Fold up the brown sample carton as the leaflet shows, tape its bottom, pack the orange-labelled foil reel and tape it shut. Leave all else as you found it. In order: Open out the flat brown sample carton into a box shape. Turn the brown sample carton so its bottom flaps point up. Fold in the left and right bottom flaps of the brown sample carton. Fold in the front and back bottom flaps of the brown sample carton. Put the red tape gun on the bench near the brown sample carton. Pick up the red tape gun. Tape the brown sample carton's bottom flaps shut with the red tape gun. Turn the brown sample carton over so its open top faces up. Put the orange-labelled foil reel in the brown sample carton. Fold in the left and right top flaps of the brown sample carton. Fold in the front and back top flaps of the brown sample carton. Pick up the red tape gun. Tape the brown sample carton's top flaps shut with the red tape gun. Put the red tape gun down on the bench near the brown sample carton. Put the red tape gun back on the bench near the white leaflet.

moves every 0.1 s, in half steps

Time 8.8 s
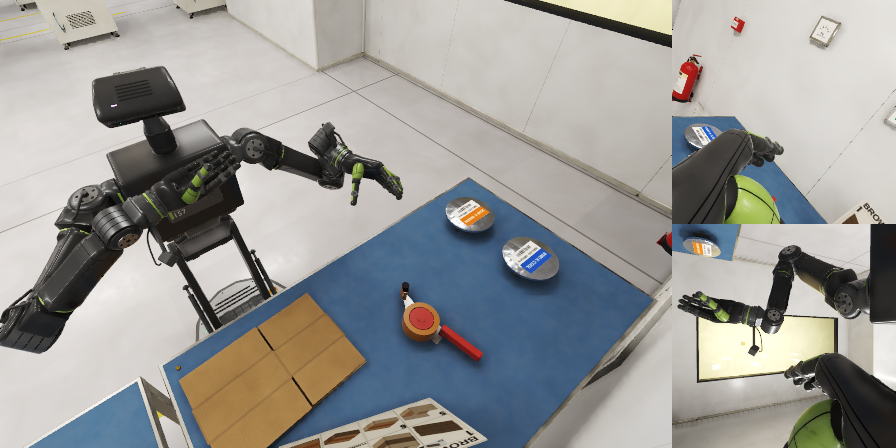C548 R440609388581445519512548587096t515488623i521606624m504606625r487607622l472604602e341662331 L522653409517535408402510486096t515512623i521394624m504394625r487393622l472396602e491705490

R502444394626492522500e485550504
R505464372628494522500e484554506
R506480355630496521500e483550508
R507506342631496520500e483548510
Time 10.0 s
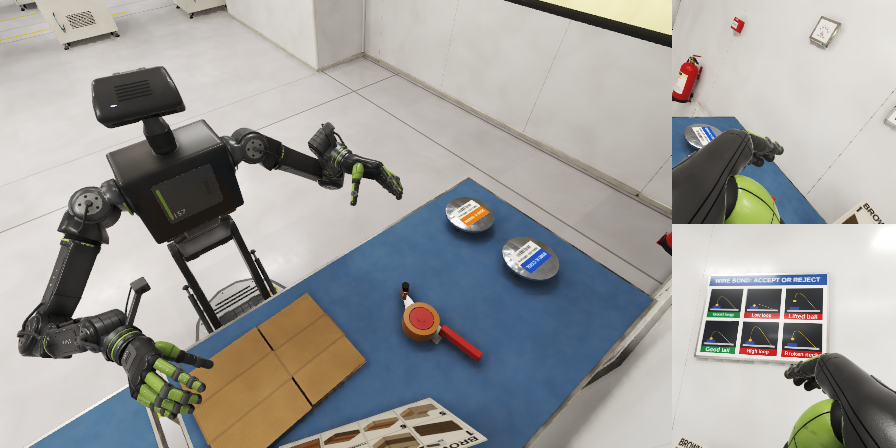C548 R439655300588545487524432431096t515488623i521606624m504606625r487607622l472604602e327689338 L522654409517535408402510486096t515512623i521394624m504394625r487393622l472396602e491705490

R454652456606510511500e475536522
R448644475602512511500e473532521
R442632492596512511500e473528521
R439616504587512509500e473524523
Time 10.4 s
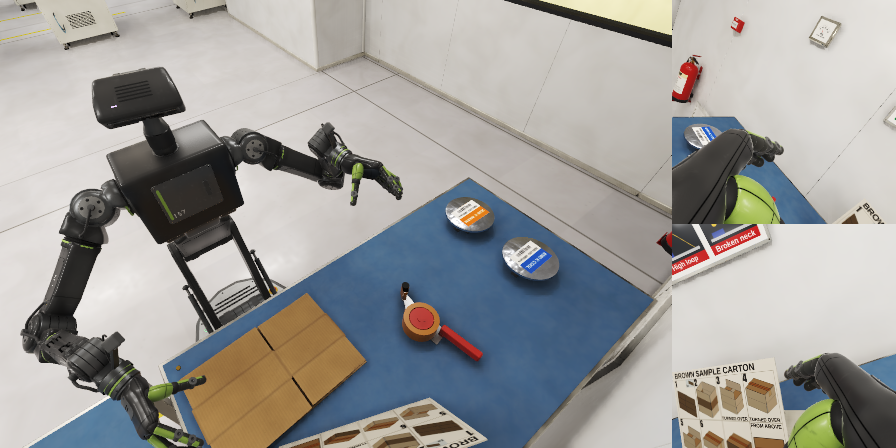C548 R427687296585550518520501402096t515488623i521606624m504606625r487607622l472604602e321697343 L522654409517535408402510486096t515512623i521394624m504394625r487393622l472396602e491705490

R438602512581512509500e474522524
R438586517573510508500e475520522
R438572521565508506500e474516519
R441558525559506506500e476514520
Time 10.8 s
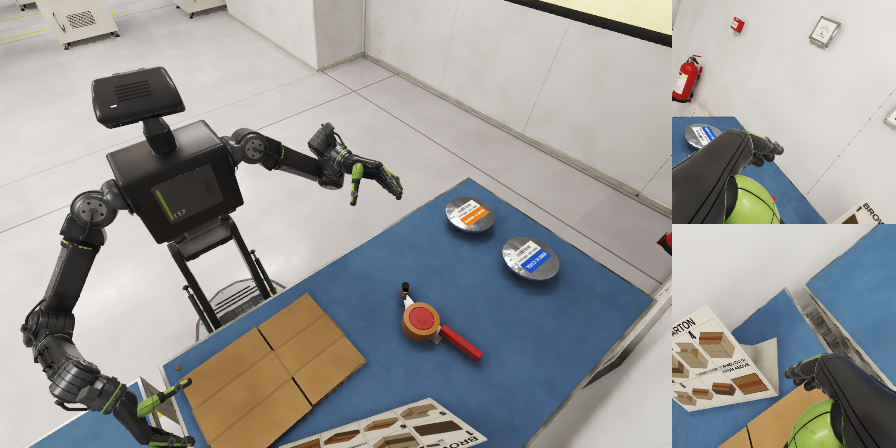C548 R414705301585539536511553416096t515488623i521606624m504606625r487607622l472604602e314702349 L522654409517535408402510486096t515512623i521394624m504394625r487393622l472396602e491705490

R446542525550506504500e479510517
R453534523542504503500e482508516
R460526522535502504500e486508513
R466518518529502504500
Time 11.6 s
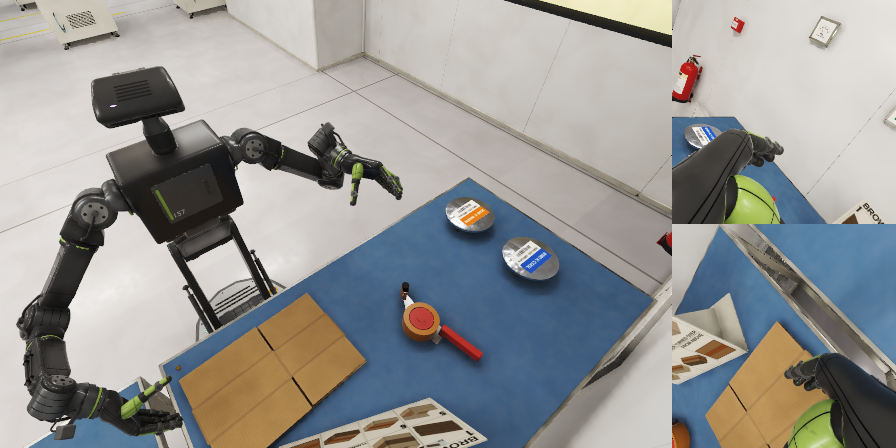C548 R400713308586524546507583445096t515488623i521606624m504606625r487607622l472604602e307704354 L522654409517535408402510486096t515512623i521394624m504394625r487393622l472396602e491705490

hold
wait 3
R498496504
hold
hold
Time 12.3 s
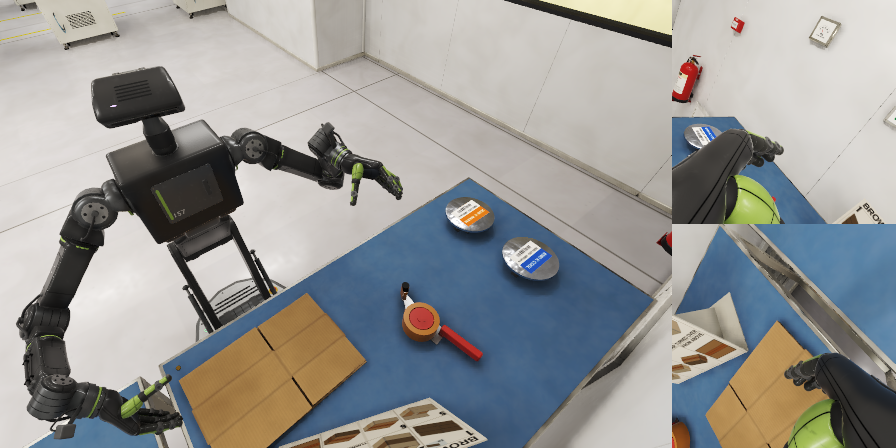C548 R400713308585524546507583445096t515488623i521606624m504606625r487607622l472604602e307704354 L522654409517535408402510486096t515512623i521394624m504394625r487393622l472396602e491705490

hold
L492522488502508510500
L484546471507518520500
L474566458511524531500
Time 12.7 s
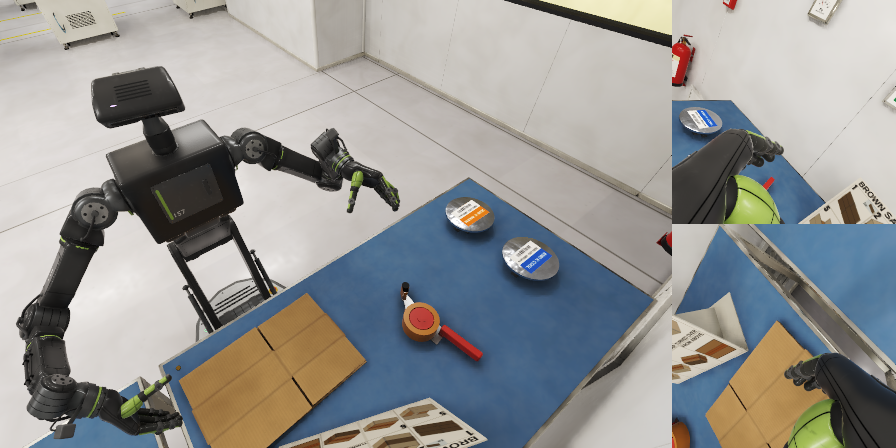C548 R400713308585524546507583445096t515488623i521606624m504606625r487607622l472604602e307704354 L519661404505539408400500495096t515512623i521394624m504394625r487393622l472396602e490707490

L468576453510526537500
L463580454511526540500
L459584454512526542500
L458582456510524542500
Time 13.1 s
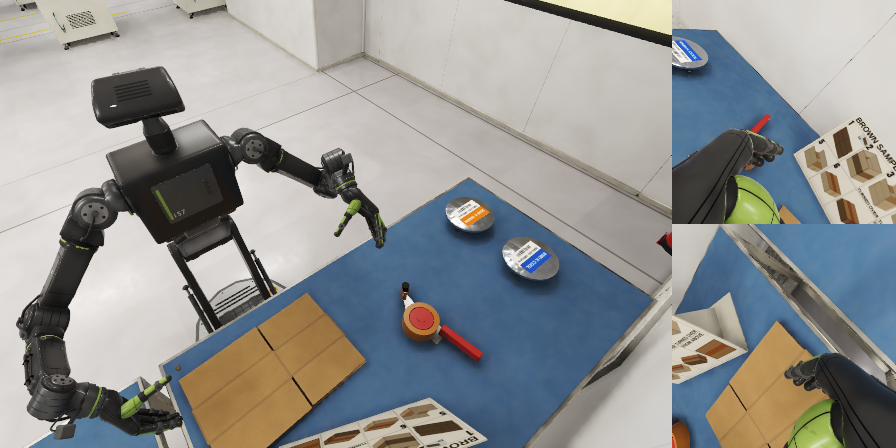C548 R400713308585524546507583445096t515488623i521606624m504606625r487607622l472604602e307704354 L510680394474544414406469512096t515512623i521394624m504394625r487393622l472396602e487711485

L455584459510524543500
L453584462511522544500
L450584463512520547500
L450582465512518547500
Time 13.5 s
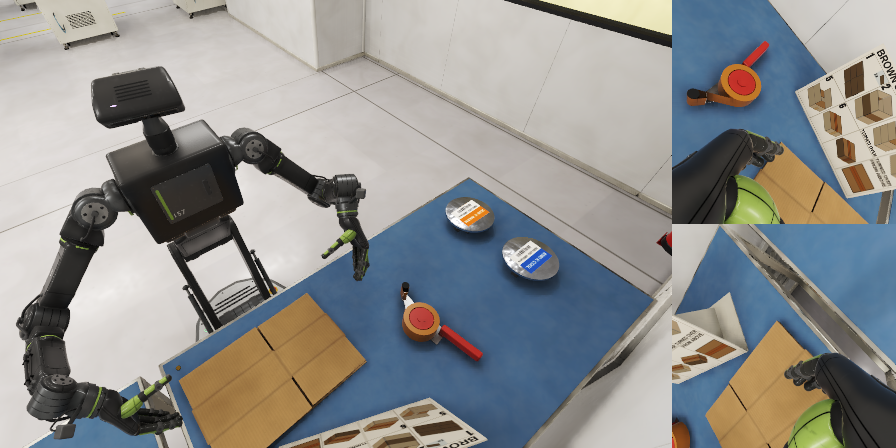C548 R400713308585524546507583445096t515488623i521606624m504606625r487607622l472604602e307704354 L498699385446537424425437522096t515512623i521394624m504394625r487393622l472396602e482717480

L449582467512516547500
L455570474510512542500
L462554482507508534500
L478530490505504518500
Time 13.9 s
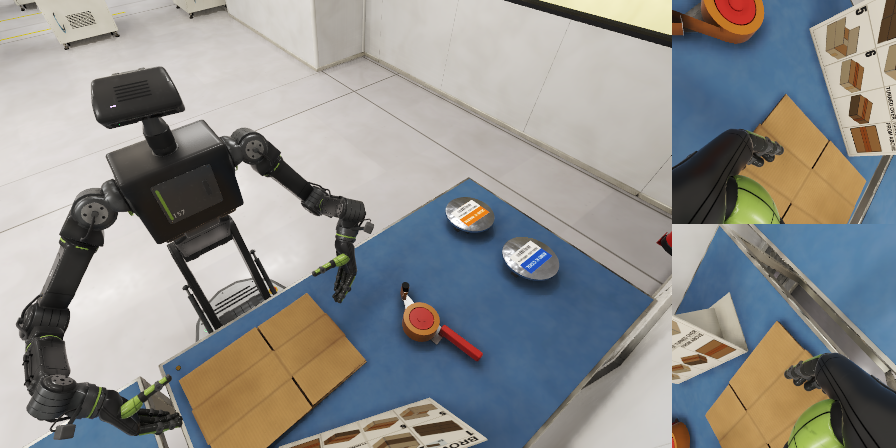C548 R400713308585524546507583445096t515488623i521606624m504606625r487607622l472604602e307704354 L489713380431524431449417522096t515512623i521394624m504394625r487393622l472396602e477722476

hold
L501498503500500500500
hold
R499498502
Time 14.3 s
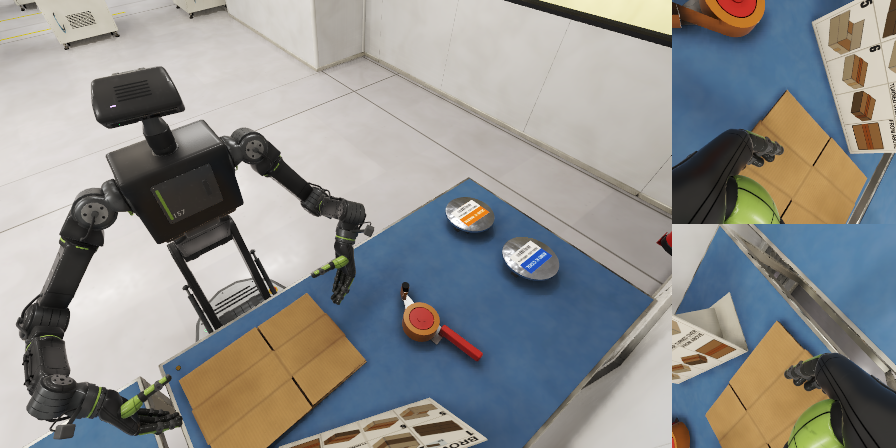C548 R400713308585524546507583445096t515488623i521606624m504606625r487607622l472604602e307704354 L488713379431524431449417522096t515512623i521394624m504394625r487393622l472396602e476722475

Lt517491502i501493497m500497500
Lt548461497i502480490m500484497r499493498l499498499
Lt560431479i504471482m500471491r498479491l496494496
Lt539411459i505469476m500462481r496474486l492488490
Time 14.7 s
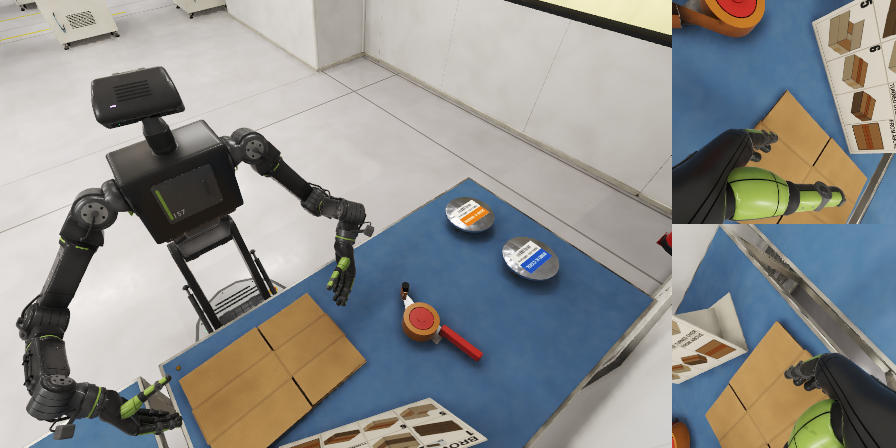C548 R400713308585524546507583445096t515488623i521606624m504606625r487607622l472604602e307704354 L488713379431524431449417522087t561480621i523377616m504378623r487385619l471394601e476722475

Lt500419455m500470481r496472481l491486487
Lt481449470m500484488l492487486
Lm501493493r498489489l495491490
Lt488492497i500496495
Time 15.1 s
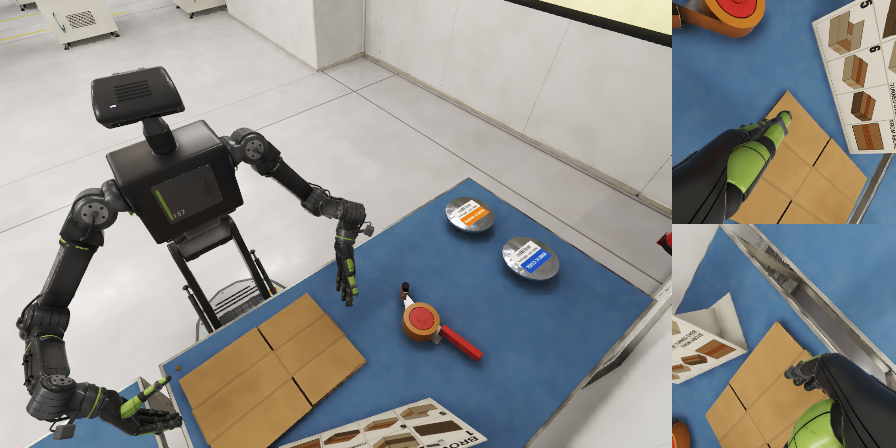C548 R400713308585524546507583445096t515488623i521606624m504606625r487607622l472604602e307704354 L489713379431524431449417522031t562400577i526360602m504349604r483357600l462381590e476722475

Lt493496499r500498497
Rt517509502i501507497m500503500r500501500 Lm500499499
Rt548539497i502520490m500516497r499508497l499502499 Lt498499500
Rt560569479i504529482m500529491r498521491l496506496 Lt502500499
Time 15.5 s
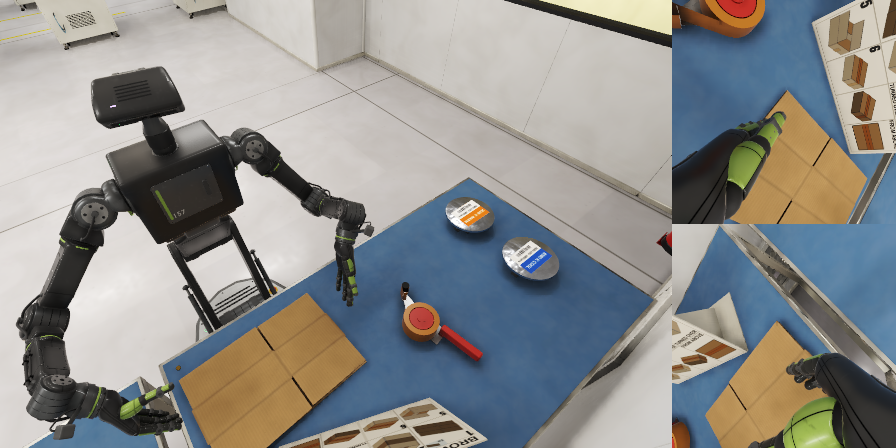C548 R400713308585524546507583445094t548508624i522617619m504616624r487611620l471605602e307704354 L489713379431524431449417522029t556397576i526360601m505347602r483355597l461380589e476722475

Rt539589459i505531476m500538481r496526486l492512490 Lt502500499
Rt500581455m500530481r496527481l491514487
Rt481551469m500516488l492513486
Rt480523487i501505494m501507493r499510491l495509490
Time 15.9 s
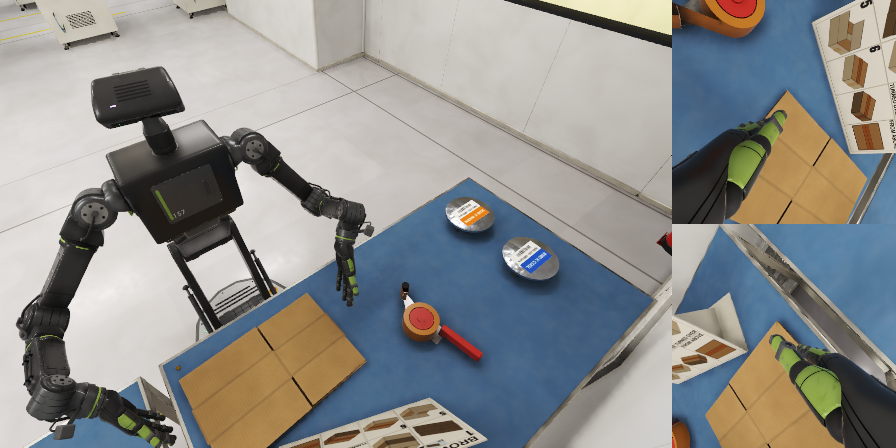C548 R400713308585524546507583445032t564598577i526640602m504651605r483641601l462618591e307704354 L489713379431524431449417522029t557397575i526360601m505347602r483355597l461380589e476722475

Rt489507497r499505495 Lt498499500
R501504503t494503499 L499506502
R504538506502498501500t496502500m500501499 L494540499
R509576510 L490576498
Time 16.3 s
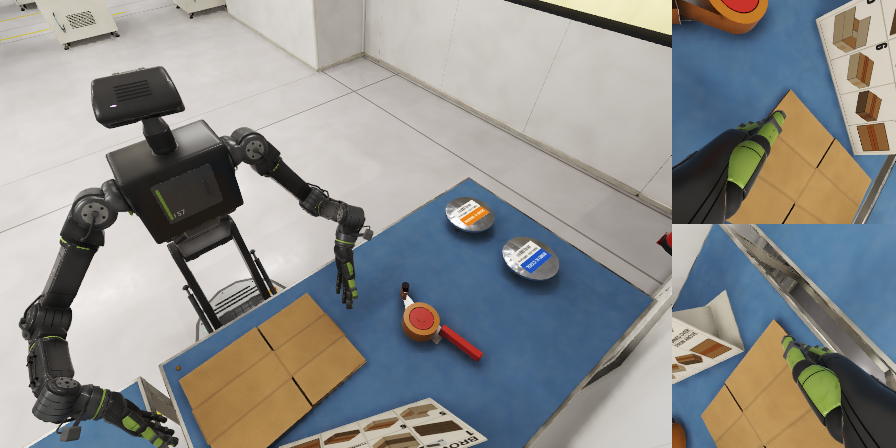C548 R401719309585524547507584445029t556603575i527640601m505653602r482645597l461620589e307705355 L488719379431524432449417522028t556396575i526360601m505347602r483355597l461380589e475723476

R510594513 L487594494
R508590512t500501499 L489590495500498500500t501500500
R505554509 L492552499i501497496
R502516505 L497516503
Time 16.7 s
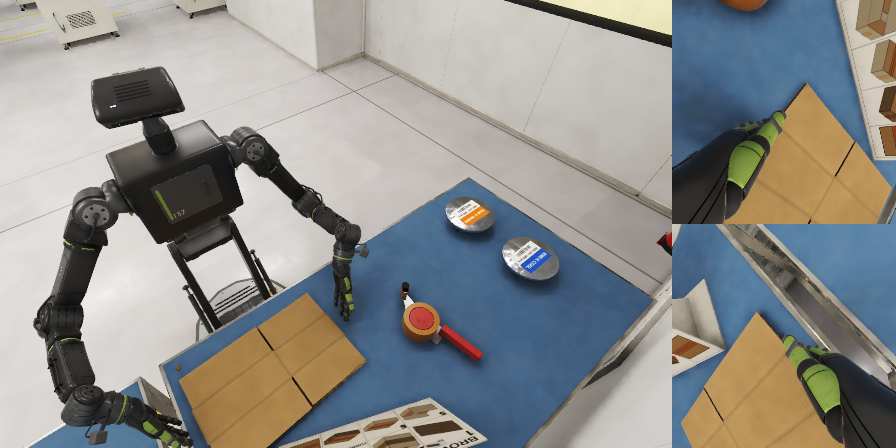C548 R403735310585523547507584445028t556604575i527640601m505653602r482645597l461620589e309711360 L486734378432524431449417522028t556396575i526359601m505347602r483355597l461380589e467728479

Lt498499500
Rt501500500 Lt500500499
Lt499500500
Lt501500500
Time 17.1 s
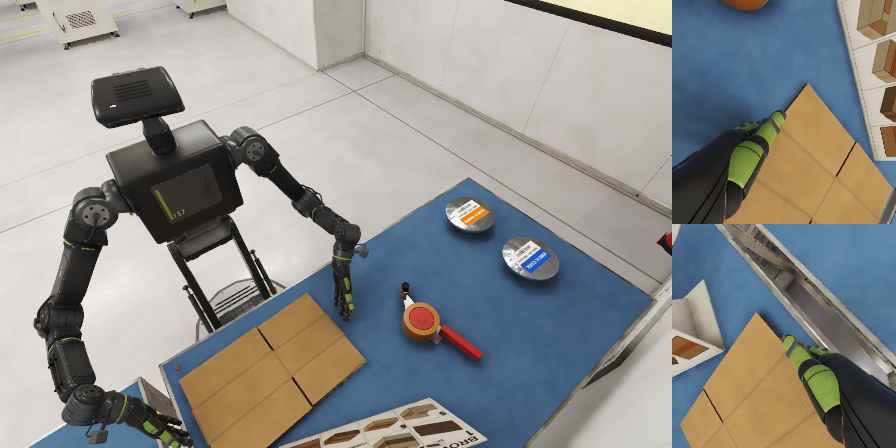C548 R403735310585524547507584445029t557603574i527640601m505653602r482645597l461620589e309711360 L486735378432524431449417522028t556396574i527359601m505347602r483355597l461380588e467728480

L499494502t499499500
Rt498501500
Lt501500500
Lt499500500
Rt501500500
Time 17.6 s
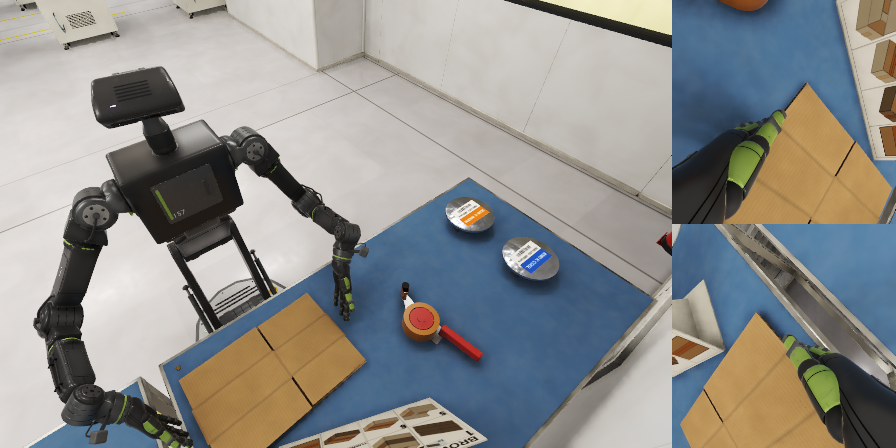C548 R403735310585524547507583445028t556604574i527640601m505653602r482645597l461620588e309711360 L486734378432524431449417522028t557396574i527359601m505347602r483355597l461379588e467728479

Lt497499500l499498497
R499500502 Lt500500501
R499502502t499500500i500503496 L499502502t500500501
R499506502t498501500 L499506502t502501500
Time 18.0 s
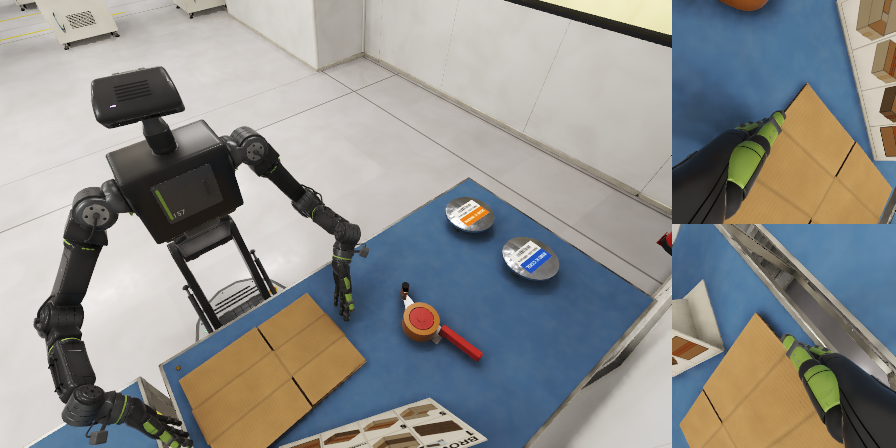C548 R403735310585524547507583445029t558603574i526640601m505653602r482645597l461620588e309711360 L486734378432524431449417522028t556396575i527359601m505347602r483355597l460380588e467728480

R501506503 L499508502
R501506503t499500500 L499508502t500500499
R501506503 L499508502t499500500
R499508502 L499506502
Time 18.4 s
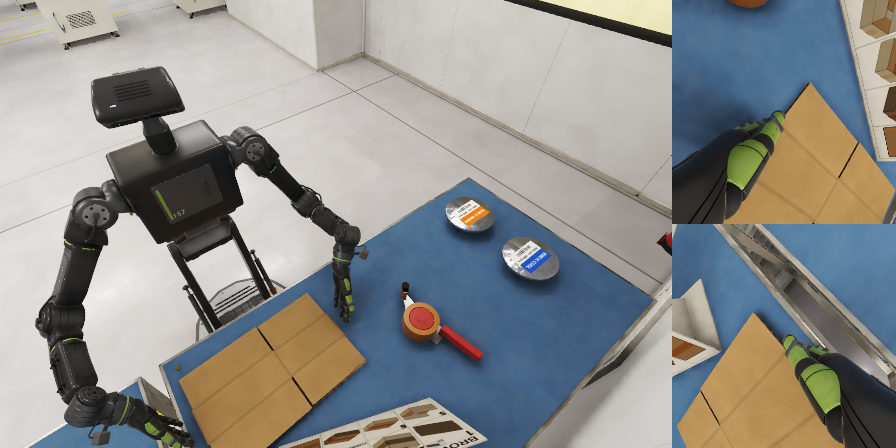C548 R403737310585524547507583445029t556604574i526640601m505653602r482645597l461621588e310712360 L486737378432524431449417522028t555396574i527359601m505347602r483355597l460380588e466728480

R499508502 L499506502
R499498502 L499498502
Rt500501500
Rl499502497
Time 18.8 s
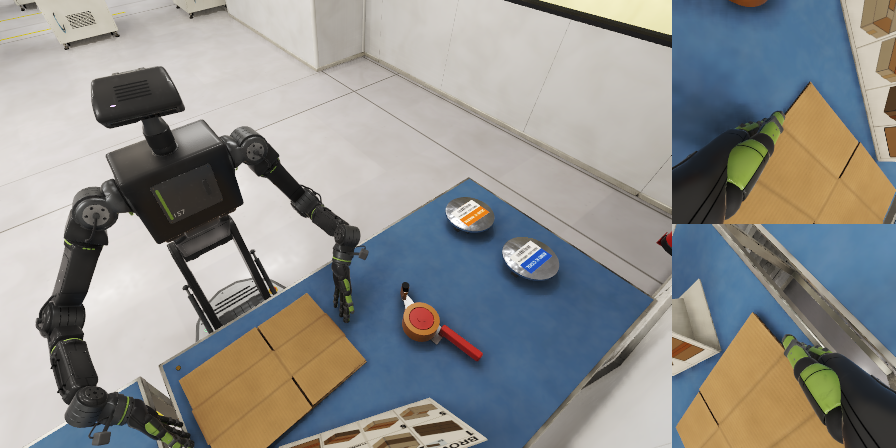C548 R403737310585524547507583445029t556604574i526640601m505653602r482645598l461621588e310712360 L486737378432524431449417522028t555396574i527359600m505347602r483355597l460380588e466728480

hold
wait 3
L499500502
L499502502
L499506502
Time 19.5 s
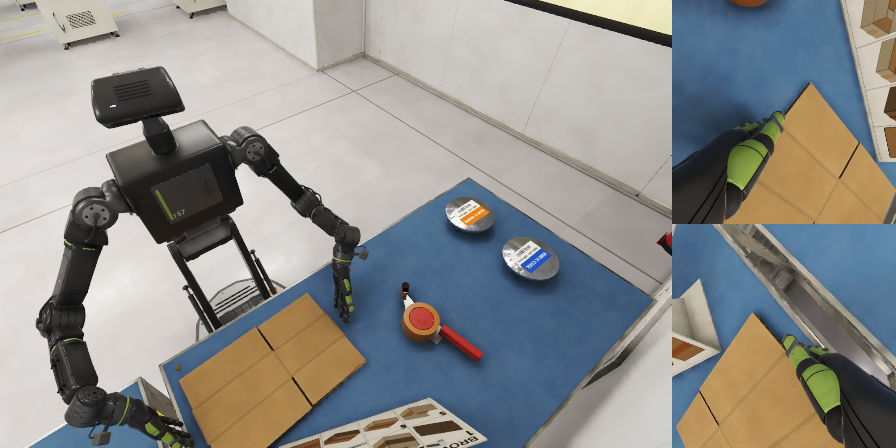C548 R403737310585524547507583445028t556604574i526640601m505653602r482645598l460620588e310712360 L486737378432524431449417522028t555396574i527359600m505347602r483356598l460379588e466728480

L500508500
Rr500500499 L499496502
Lr497499499
Lr498499499
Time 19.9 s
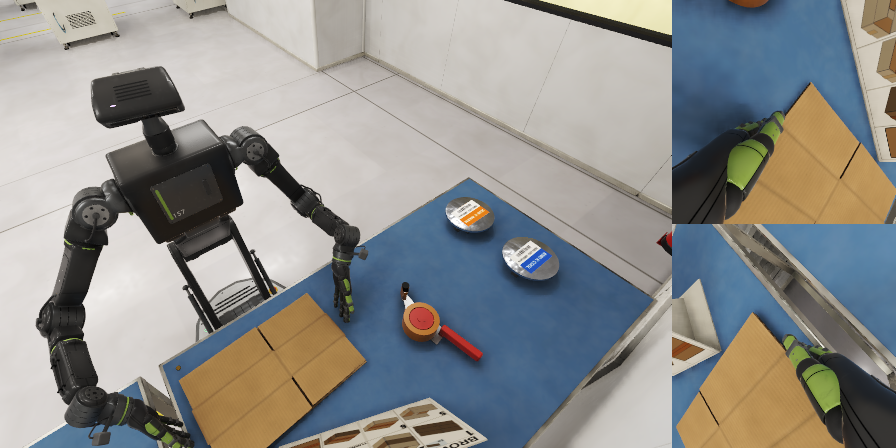C548 R403737310585524547507583445028t556604574i526640601m505653602r483645598l460620588e310712360 L486737378432525431448417521028t555396574i527359600m505347602r483356598l460379588e466728480

Rr500500501
Rr500499501
Rr500500501
Rr499500499 L499500502
Rr500501499 L500502500
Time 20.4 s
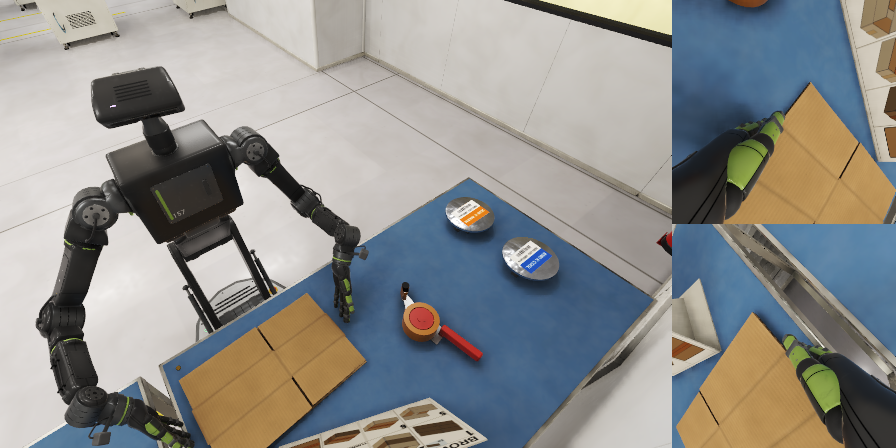C548 R403737310585524547507583445028t556604574i526640601m505653602r483644598l460620588e310712360 L486737378432524431449417522028t555396574i527359600m505347602r482355598l460379588e466728480

L500506500r499499499
L499498502
hold
Lr498498498
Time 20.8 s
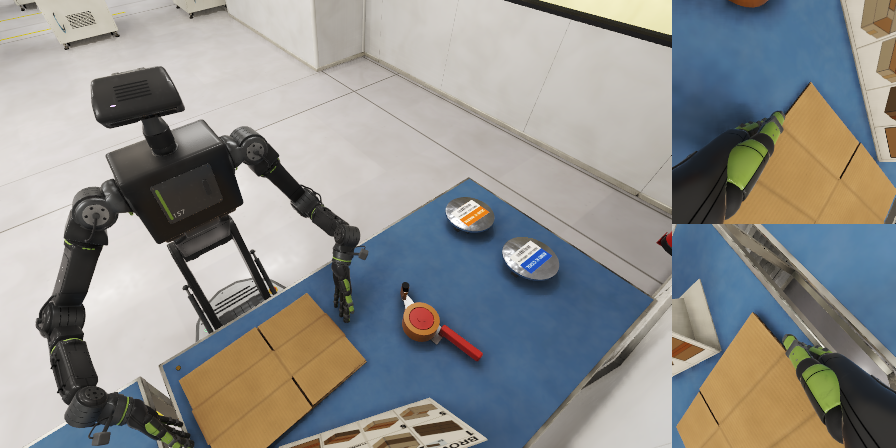C548 R403737310585524547507583445028t556604574i526640601m505653602r483645598l460620588e310712360 L486737378432524431449417522028t555396574i527359600m505347602r483355598l460379588e466728480

hold
Lr499498497
Rr499500500 Lr499500500l500498497
R501498503 L499498502r499500499
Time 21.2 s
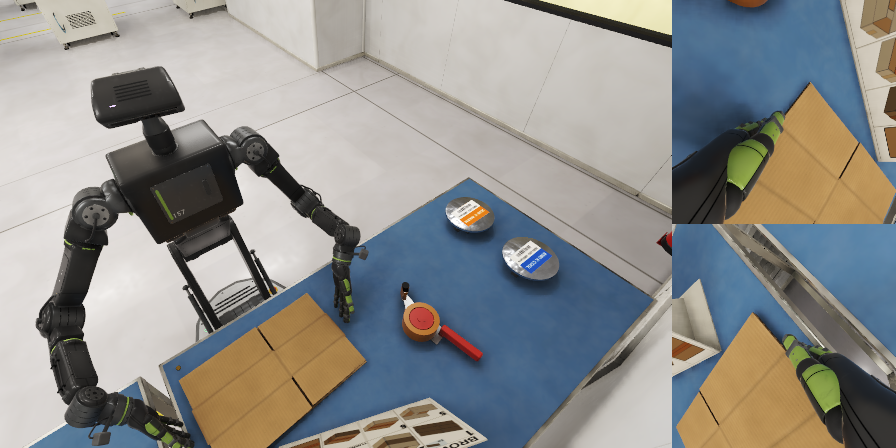C548 R403737310585524547507583445028t556604574i526640601m505653602r483645597l460620588e310712360 L486737378432524431449417522029t555396574i527359600m505347602r482355598l460379588e466728480

R507496505 L494498498r499498497
R513496510 L489496491501500503500
R520496515 L482496486
R523496518 L477496483
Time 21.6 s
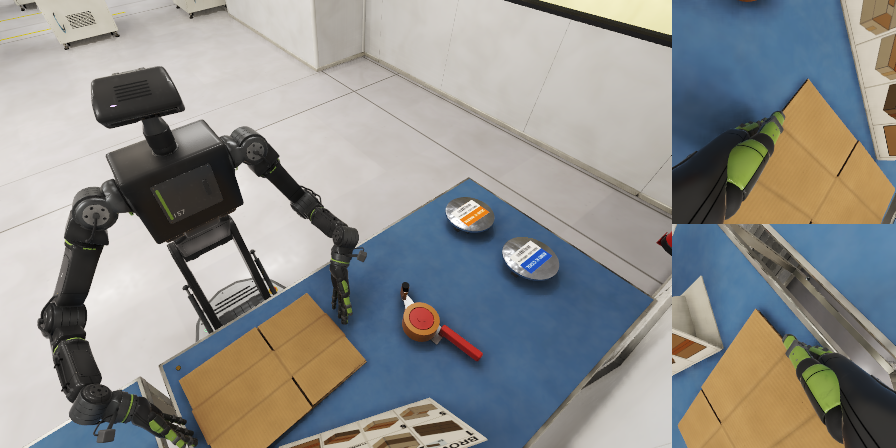C548 R405737312585524547507584445028t556604574i526640601m505653602r482645597l460620588e311713360 L484737376432524431449416521029t555396574i527359600m505347602r482354595l461379588e466729478

R521496518 L479498484r499500500
R517496516 L481498488
R512494512 L486498492r500501501
R507492509 L493498497r500501502
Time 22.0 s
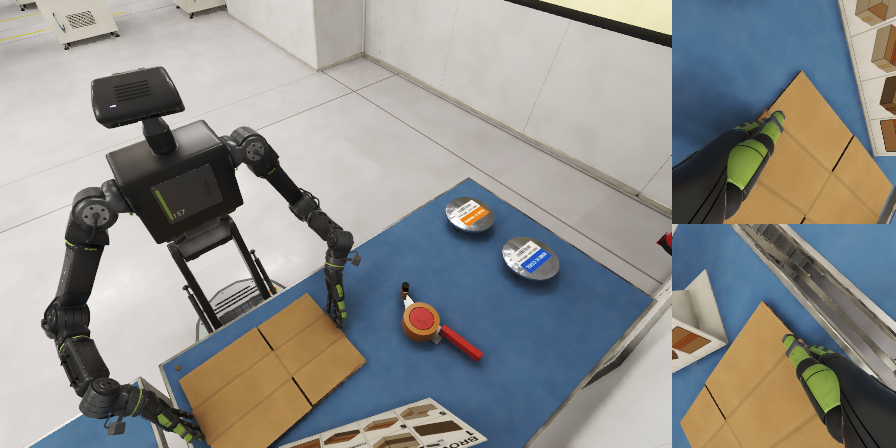C548 R409737314585524547507583445029t556604574i526640601m504655600r482645597l460620588e312714361 L480737373432524431449416521029t555396574i527359600m505346601r482353595l461379588e464729476

R506488507m500498502r501499501 L494498498
R504484506m500497503 Lm499502502r500502503
R506476507m500497504 L496500500497502501500m499502503r500501502
R506470507r500498503 Lm499502503r501502502
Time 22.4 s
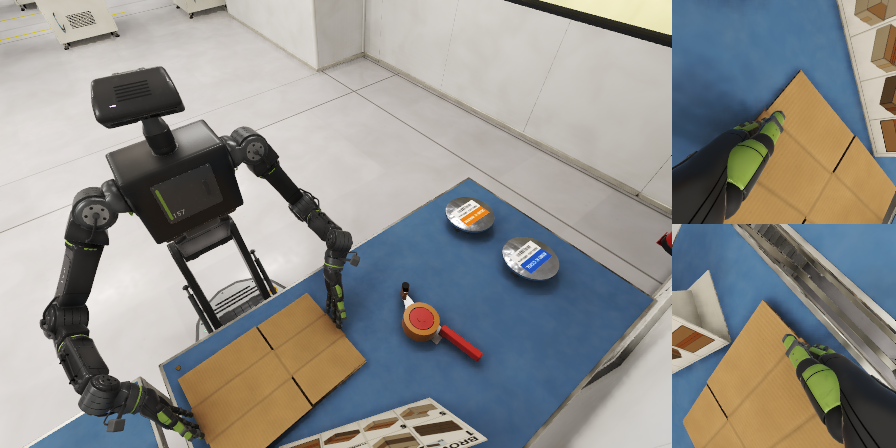C548 R409734315585525546506583445029t556604574i526640601m504656599r482647595l460620588e312713360 L480737373432525431448417521029t555396574i527359600m505346601r481352594l461379588e464729476

R508460508m500496505r500497504 L497500501m499502503
R510450511 Lm499501501r501503504
R517436516m500494507r500497503 L499498502498502506500m499501501r501503503
R522424520r500497504 L501498503r500502502
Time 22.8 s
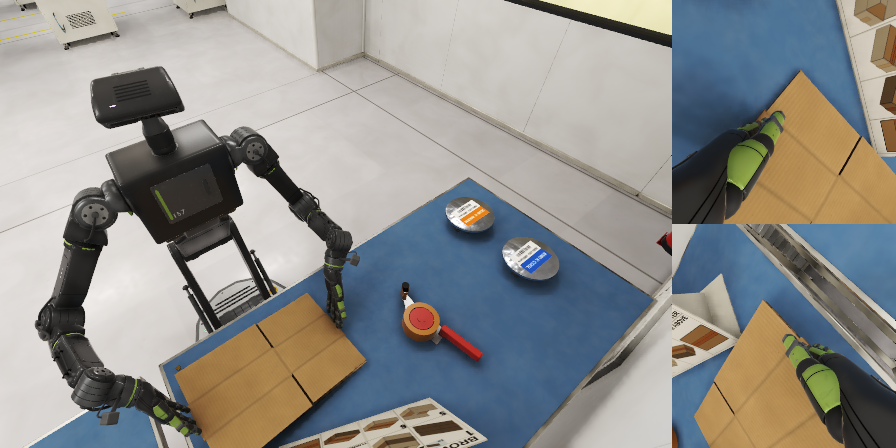C548 R411724316585526546505583444030t556604574i526640601m505656598r482647595l460621588e312710357 L480737373432525431448417520029t555396574i527359600m505346602r482353595l461379588e465729476

R530422526502498496500m500493508r500496505 L506496502498504510500m499501500
R536426533r500495506 L509496504495506515500r500503503
R542430538m499492509r500495505 L511494505494510519500m499503502r500505504
R549434543m499491510 L511494505494510524500m499503504
